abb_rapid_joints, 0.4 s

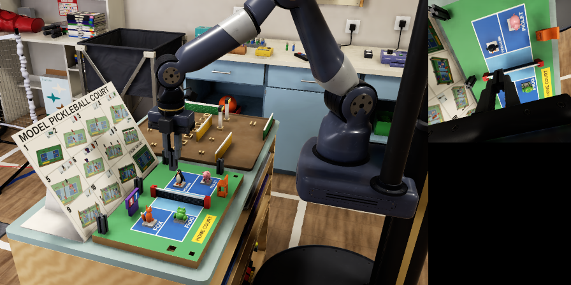R joints -30 41 78 0 61 121, 492 244 156, 0 -1 -100, -100 2 0, 17. Torso joints 441. Base. Camera 120 1118 656, 25 -86 -44, -96 -29 1
MoveAbsJ [-29.6,41.2,78.0,-0.4,60.9,121.0], vmax, fine, tool0;
g_MoveTo 17.0;
Set_torso [441.1];
Set_base [0.0,0.0,0.0];

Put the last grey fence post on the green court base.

MoveAbsJ [-40.3,44.4,72.4,-0.1,63.0,132.0], vmax, fine, tool0;
g_MoveTo 0.0;
